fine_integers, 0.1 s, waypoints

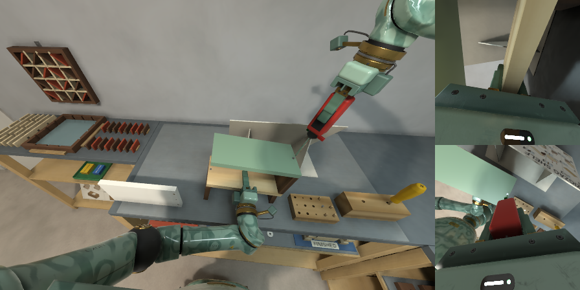R 479 -246 399, 0 15 -99, 63 -77 -12, 42. L 474 -68 108, 100 3 0, 0 16 -99, 18. Base. Head 5 46. Camera 131 6 625, 70 6 -72, 8 -100 0
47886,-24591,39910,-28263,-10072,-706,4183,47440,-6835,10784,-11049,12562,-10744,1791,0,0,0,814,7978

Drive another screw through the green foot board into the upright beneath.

47832,-24523,39158,-28358,-10075,-611,3183,47437,-6870,10826,-11007,12541,-10713,0,-3,-6,-1,741,7978
